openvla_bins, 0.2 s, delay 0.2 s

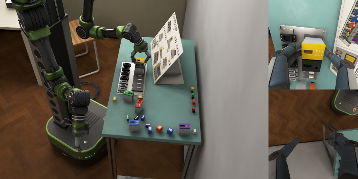R -245 241 1348, -1 68 73, 14 -72 68, 79, tips 0 -49 146, 12 48 147, -12 48 147. L 40 -187 1866, -1 68 73, 100 8 -5, 50, tips 0 33 144, 12 -34 146, -12 -34 146. Base. Camera 1303, 1 -68 -73

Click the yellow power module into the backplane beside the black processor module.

128 128 128 128 128 128 163 128 128 128 128 128 128 128 128 128 128 123 122 128 128 128 121 128 131 128 128 125 128 128 125 128 128 128 128
